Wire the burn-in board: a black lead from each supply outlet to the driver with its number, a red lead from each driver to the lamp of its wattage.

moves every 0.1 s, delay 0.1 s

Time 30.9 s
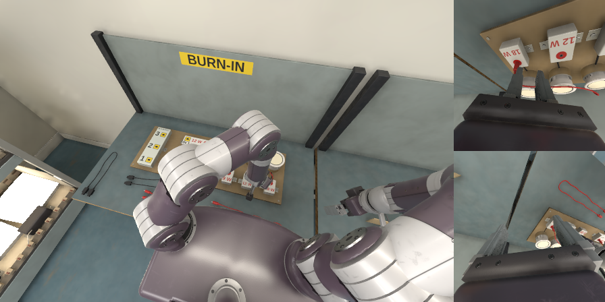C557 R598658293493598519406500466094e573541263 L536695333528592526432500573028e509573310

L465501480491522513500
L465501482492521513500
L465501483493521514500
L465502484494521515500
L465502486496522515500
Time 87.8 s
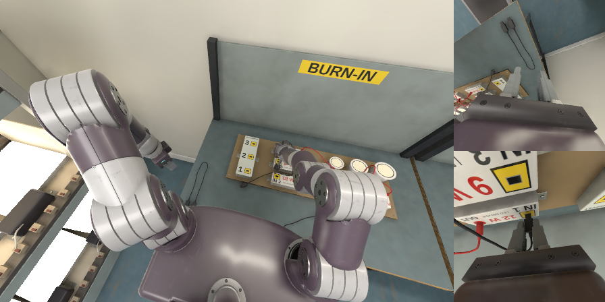C557 R574703387518571568404500526018e557613299 L441657335516598513436501576036e448542295

R500505498
hold
hold
R500505498
R500506498
hold
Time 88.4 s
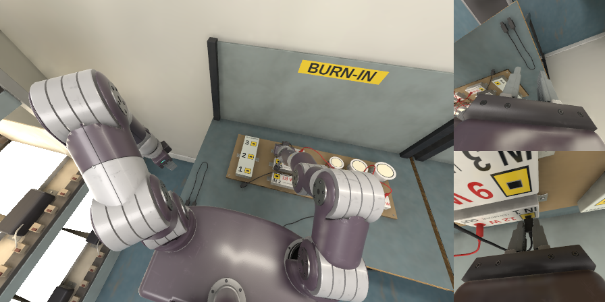C557 R575704388519570569404500526018e557614299 L441657336516598513436501576036e448542295

hold
R500507498
R500510497
R500513497
R500515497
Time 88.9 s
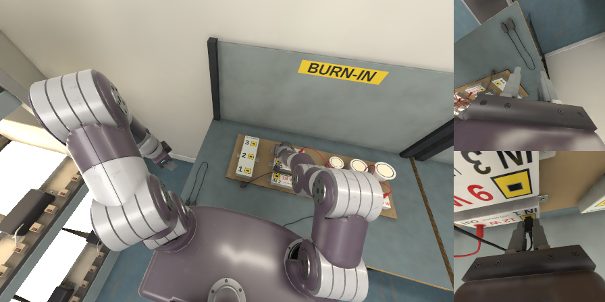C557 R575704388519569570404500526018e557616299 L441657336516598513436500576036e448542296

hold
R500512497e501499508
Re501498507
hold
hold
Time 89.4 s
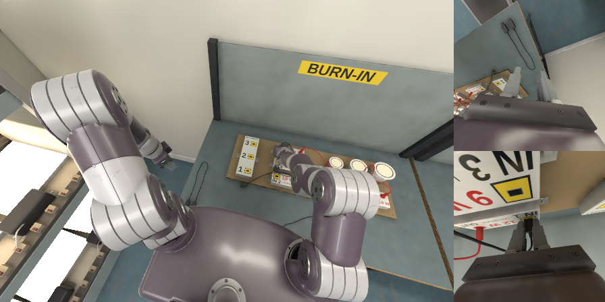C557 R575706388519569570404500527018e557617301 L441658336516598513436501577036e448542296

R500507497
R500504498
R500500499
R500497499
hold
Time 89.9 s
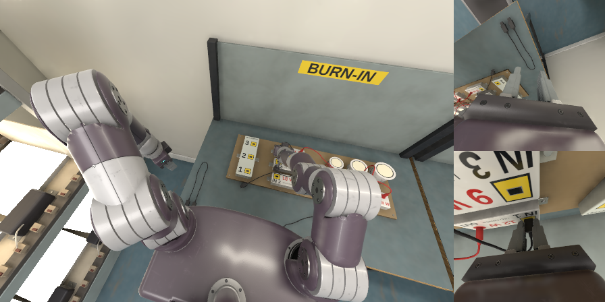C557 R574706387519570568404500526018e557615300 L441658335516598513436501576036e448542295

R500496499
hold
hold
R500497499501500500518 L504510494498496503492
L509522489495491506500e501505522
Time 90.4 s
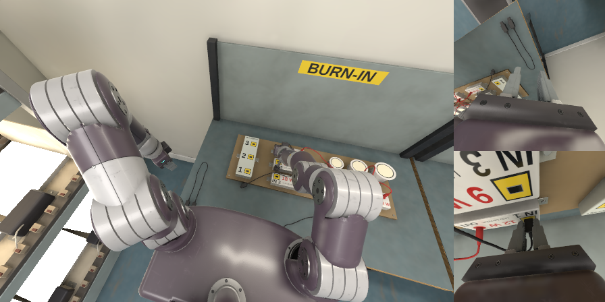C557 R574706387518571568404500526023e557614300 L442660334514598512434500575028e448543296

L513531485492488508500
R500499499 L514536483490486509500
R500496497 L514531485491488508500
R500491494499500499500 L512522489493491505500
R500487491 L510519489494492504500
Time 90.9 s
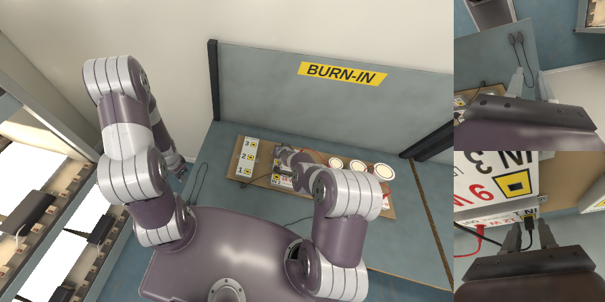C557 R574705386519571568404500526036e557613299 L448677327500600497419502559028e449550322

R499486490 L508518489494492506500
R500486488499500498500 L509519488494491505500e517523525
R503480479494501493500 L513526486492489505500
R507473468489502487500 L516535483488486506500
R512472457484502485500 L515540484487485506500e523549530
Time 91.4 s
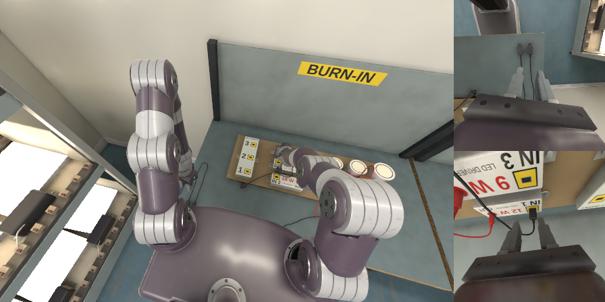C557 R575695377527574562404513527036e555596300 L454691320491598480409500542028e460566341

R517476449479501486500 L513541486487485505500e517550523
R519478443476500489500 L510538489489487503500
R519479440474499492500 L507537492492489502500e506544515
R519480441474497497500 L504525496495494501500e502530508
R518479440474495503500 Le496506443
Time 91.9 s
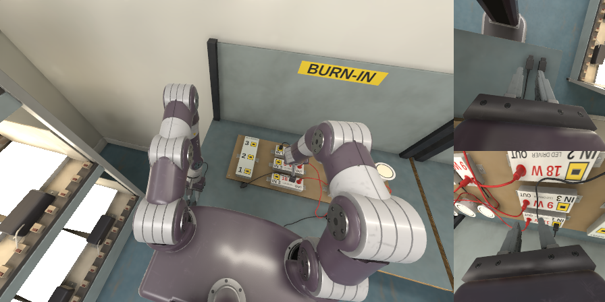C557 R584681347539588529408537512036e557568301 L458709315490592462403500524028e465587349

R516479441477493508500 L501499500e496496441
R514480443481491512500 Le496496441
R512483451486491512500 Le496497441
R509488463492493510500 Le496497441
R506491472496495508500 L500500499e496497441
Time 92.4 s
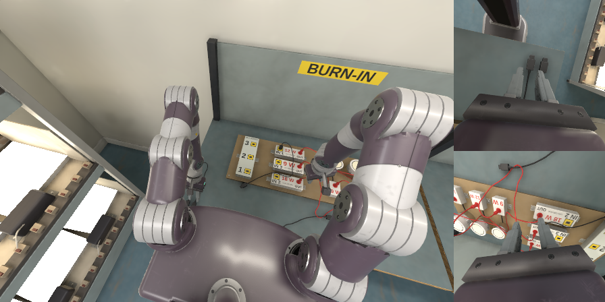C557 R591671321519598507403520489036e570549296 L458709316490592462403500524028e465587349

R505491476497495508500 Le496497441
R504491477498495508500 Le496497442
R504491477499495508500 Le496497442
R505490477501494507500 Le496497442
R505489478503494507500 Le496497442
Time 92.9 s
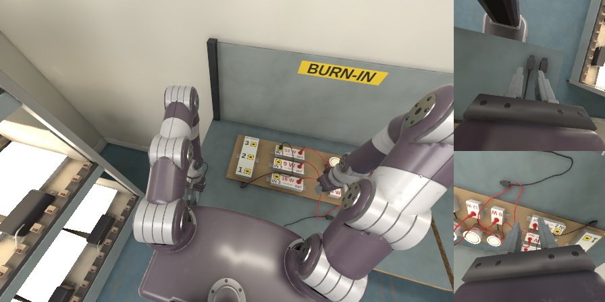C557 R594666309505600506402506479036e578543287 L458709316490592462403500524028e465587349

R505489478504494506500 Le496497442
R505490479505493506500 Le496497442
R506489477506493505500e505494471 Le496497442
R508487474508493504500e500495465 Le496497442
R505490479507494502500e497498471 Le496497442
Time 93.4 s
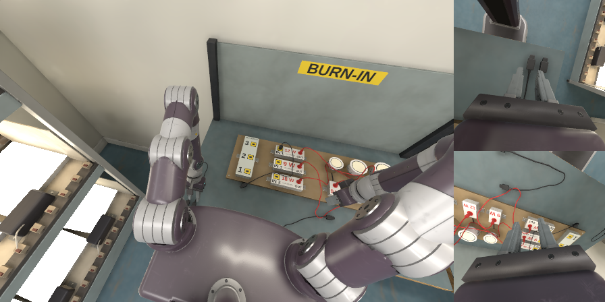C557 R598660296494598517405500468036e581538270 L458709316490592462403500524028e464587349

R501496490 Le496497442
R500499498500499500500 Le496497442
Le496497442
R500500500500500500500 Le496497441
Le496497442
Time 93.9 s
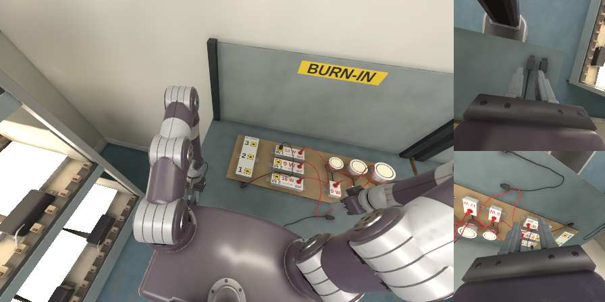C557 R598659294493598519406500466036e580538267 L458709316490592462403500524028e465587349

Le496497442
Le496497442
Le496497442
hold
hold
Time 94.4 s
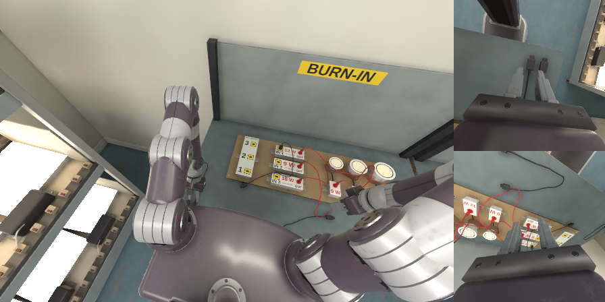C557 R598659294493598520406500466036e580538268 L458709316490592462403500524028e465587349

L499500501505499499496
L499499502509499498500
L500499499509499498500
L499500497510499498500
L499501497511498498500
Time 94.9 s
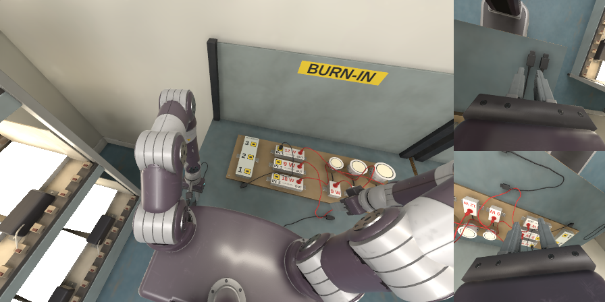C557 R598659294493598519406500466036e580538268 L458709317494597476403499523024e462584338

L499501497511498498500
L499501497510499497500
L500503496506499497500
L500504495501499497500
L499503495495499497500
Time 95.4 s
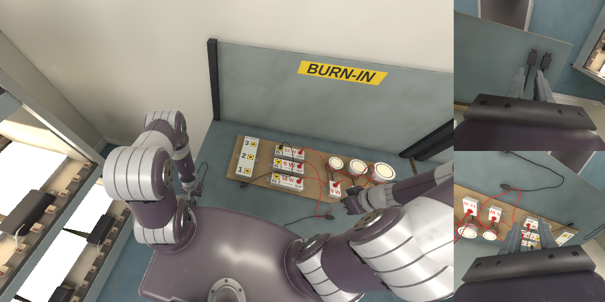C557 R599659294493598520406500466036e580538268 L458711317499599489402501520024e459584322

L499502497490499499500
L499502497488500500500
L500502496488500499500
L500501496490500499500
L499501497494500500500
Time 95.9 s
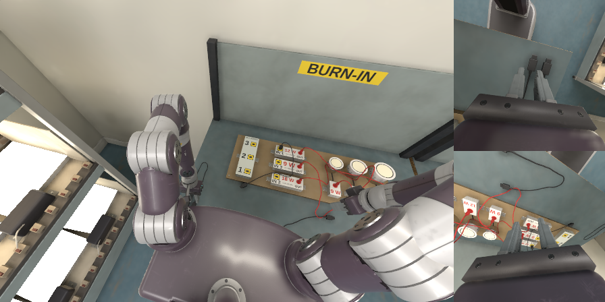C557 R599659294493598520406500466036e580538267 L458712314501595469402507518024e457588344

hold
L500500500500500500500
hold
hold
hold
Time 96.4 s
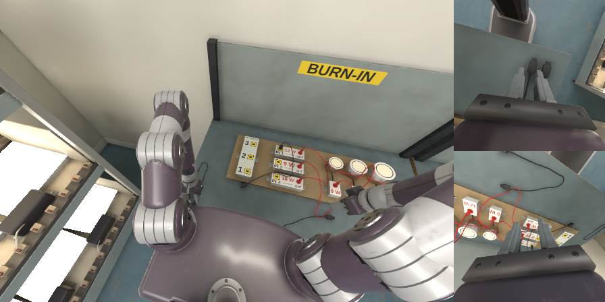C557 R598659294493598520406500466036e580538268 L458712314501595467402507518024e457589347

hold
hold
L499499499
hold
L499500500
hold
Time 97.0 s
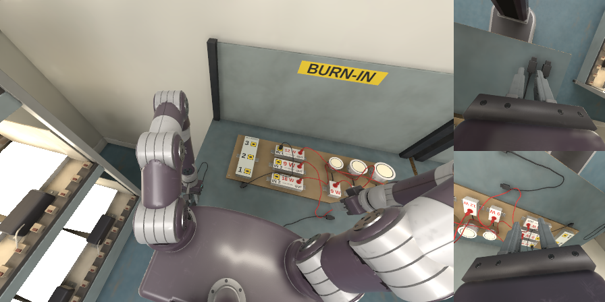C557 R599659294493598520406500466036e580538268 L458712314501595467402507518024e457589347

hold
hold
hold
hold
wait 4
Re501500500 L499500498502499496500e491498487
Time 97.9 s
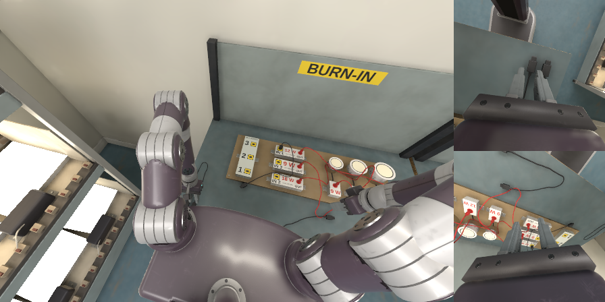C557 R599659294493598520406500466036e580538268 L458712314501595467402507518024e457590347

Re502500500 L499500496503498493500e483497476
L498500494501498493500
L497501493499499494500
L497501494497500495500
L498501496495501497500
